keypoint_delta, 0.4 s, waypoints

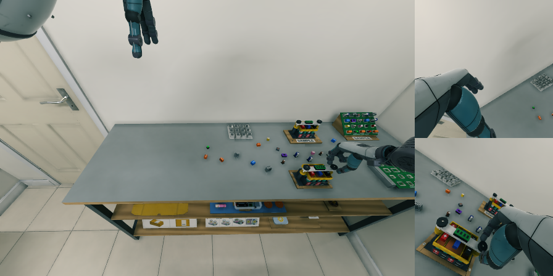R 557 536 377, -1 100 1, -2 -1 100, 11, tips 15 37 153, 28 81 155, 9 55 93. L -168 96 466, 0 100 0, 2 0 -100, 119, tips 21 14 152, 30 -130 154, 6 -130 154. Base. Camera 648, 0 70 72, 100 0 0

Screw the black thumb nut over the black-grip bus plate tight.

R500500500500500505500500494t487506500i514495500m500500499 L500500500 B500500500
